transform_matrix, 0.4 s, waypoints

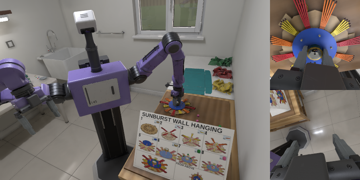R 396 -245 405, 24 20 -95, 64 -77 0, 94. L 99 527 49, 0 0 -100, 33 -94 0, 41. Base. Camera 943 -30 791, -82 23 -52, 32 94 -9
right matrix: 0.729 0.642 0.237 0.396 0.611 -0.767 0.198 -0.245 0.309 0.000 -0.951 0.405; gripper: 0.094
left matrix: 0.943 0.334 -0.003 0.099 0.334 -0.943 -0.002 0.527 -0.003 0.001 -1.000 0.049; gripper: 0.041
base: 0.000 0.000 0.000

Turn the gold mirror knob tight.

right matrix: 0.729 0.642 0.236 0.396 0.610 -0.767 0.199 -0.245 0.309 -0.001 -0.951 0.405
left matrix: 0.968 0.251 -0.003 0.099 0.251 -0.968 -0.001 0.528 -0.003 0.001 -1.000 0.049; gripper: 0.031
